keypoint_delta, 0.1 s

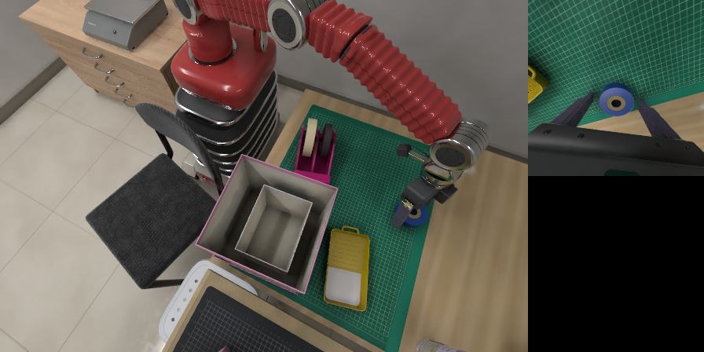R 381 667 186, 13 97 -19, 84 0 55, 104. Camera 1453, -4 91 41, 100 4 0

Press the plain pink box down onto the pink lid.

R500500500533500522467500479
